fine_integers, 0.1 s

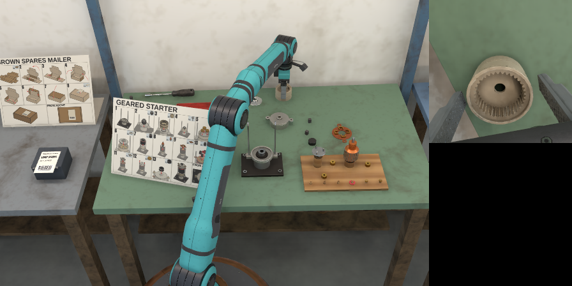R 694 -643 40, 0 0 -100, -90 44 0, 90. Base. Camera -911 141 1391, 71 -19 -68, -33 -94 -7
69385,-64298,4035,16603,-26655,-31,8964,0,0,0

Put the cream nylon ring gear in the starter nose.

69373,-64271,3797,16610,-26661,-11,8964,0,6,0
